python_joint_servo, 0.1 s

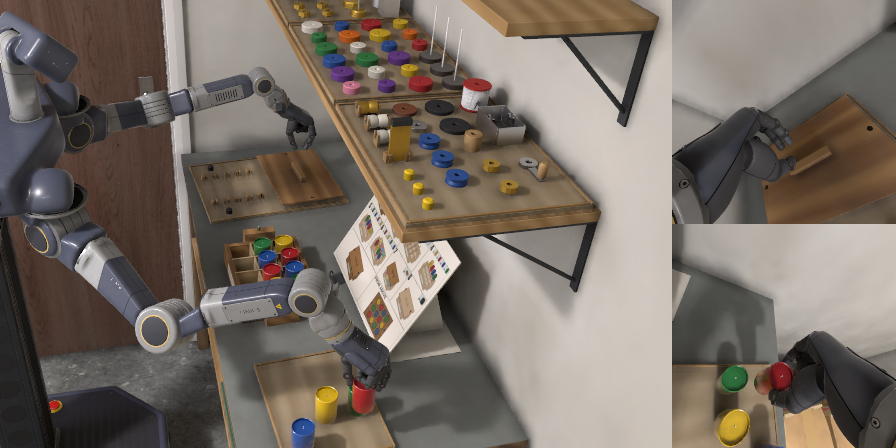R joints 45 71 -27 46 26 -75 3, 632 -558 962, 0 0 -100, 89 -46 0, 25, tips 15 18 124, 15 72 125, 6 43 68, -10 40 60, -20 39 55. L joints 39 81 -61 38 61 -62 -1, 710 420 949, 0 0 -100, -100 -9 0, 16, tips 15 -32 124, 23 -63 125, 6 -62 125, -10 -40 66, -21 -39 60. Torso joints 536. Base. Camera 269 -1533 2026, 23 80 -56, 97 -24 5
right.servo_j([0.788, 1.239, -0.467, 0.798, 0.447, -1.307, 0.049])
right.gripper.move(0.025)
right.move_thumb(0.015, 0.018, 0.124)
right.move_index(0.015, 0.072, 0.125)
right.move_middle(0.006, 0.043, 0.068)
right.move_ring(-0.010, 0.040, 0.060)
right.move_little(-0.020, 0.039, 0.055)
left.servo_j([0.688, 1.406, -1.060, 0.670, 1.068, -1.088, -0.015])
left.gripper.move(0.016)
left.move_thumb(0.015, -0.032, 0.124)
left.move_index(0.023, -0.063, 0.125)
left.move_middle(0.006, -0.062, 0.125)
left.move_ring(-0.010, -0.040, 0.066)
left.move_little(-0.021, -0.039, 0.060)
torso.move(0.536)
base.move(0.000, 0.000, 0.000)

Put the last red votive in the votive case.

right.servo_j([0.788, 1.220, -0.465, 0.947, 0.458, -1.424, 0.065])
right.gripper.move(0.009)
right.move_thumb(0.016, 0.035, 0.121)
right.move_index(0.017, 0.054, 0.121)
right.move_middle(0.006, 0.043, 0.065)
right.move_ring(-0.010, 0.040, 0.058)
right.move_little(-0.021, 0.039, 0.053)
left.move_index(0.023, -0.063, 0.126)
